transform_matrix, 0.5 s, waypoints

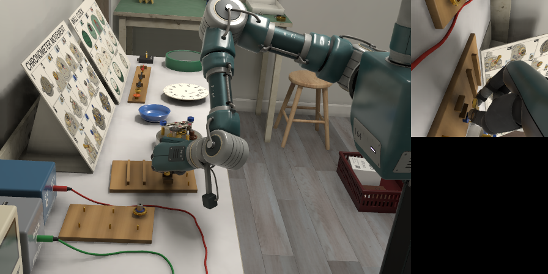R 509 -121 40, -2 -76 -65, 99 -9 8, 0, tips 15 36 125, 16 55 126, 6 44 64, -10 42 57, -22 41 52. Camera 600 920 623, -15 -89 -43, -99 13 8
matrix: 0.123 0.992 -0.017 0.509 0.639 -0.092 -0.763 -0.121 -0.759 0.083 -0.646 0.040; gripper: 0.000; thumb: 0.015 0.036 0.125; index: 0.016 0.055 0.126; middle: 0.006 0.044 0.064; ring: -0.010 0.042 0.057; little: -0.022 0.041 0.052

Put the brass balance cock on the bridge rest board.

matrix: 0.125 0.992 0.031 0.514 0.822 -0.086 -0.564 -0.118 -0.556 0.096 -0.826 0.049; thumb: 0.016 0.042 0.123; index: 0.017 0.050 0.124; middle: 0.006 0.044 0.066; ring: -0.010 0.042 0.059; little: -0.022 0.040 0.054
